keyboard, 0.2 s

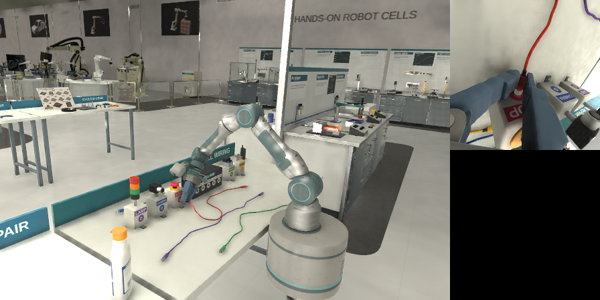R -183 689 1468, -29 85 -43, -47 -52 -71, 11. Base. Camera 736, 1 27 96, 100 -4 0

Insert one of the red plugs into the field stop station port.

> a2 w1 x11
